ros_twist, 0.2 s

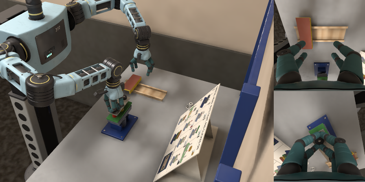R 452 -52 158, 0 0 -100, -86 50 0, 0, tips 19 -4 131, 19 7 132, -19 5 130, -19 -6 131. L 435 288 150, 0 0 -100, 100 -1 0, 70, tips 19 43 131, 19 -43 131, -19 -43 131, -19 43 131. Base. Camera 942 -877 1035, -32 71 -63, 90 43 1

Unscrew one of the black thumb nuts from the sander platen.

right_twist: {linear: {x: -0.003, y: 0.003, z: 0.001}, angular: {x: 0.02, y: -0.01, z: 2.04}}
right_gripper: {position: 0.000}
right_thumb: {thumb_x: 0.000, thumb_y: 0.000, thumb_z: 0.000}
right_index: {index_x: 0.000, index_y: 0.000, index_z: 0.000}
right_middle: {middle_x: 0.000, middle_y: 0.000, middle_z: 0.000}
right_ring: {ring_x: 0.000, ring_y: 0.000, ring_z: 0.000}
left_twist: {linear: {x: 0.000, y: 0.000, z: 0.000}, angular: {x: 0.00, y: 0.00, z: 0.00}}
left_gripper: {position: 0.071}
left_thumb: {thumb_x: 0.000, thumb_y: 0.000, thumb_z: 0.000}
left_index: {index_x: 0.000, index_y: 0.000, index_z: 0.000}
left_middle: {middle_x: 0.000, middle_y: 0.000, middle_z: 0.000}
left_ring: {ring_x: 0.000, ring_y: 0.000, ring_z: 0.000}
cmd_vel: {linear: {x: 0.000, y: 0.000}, angular: {z: 0.00}}
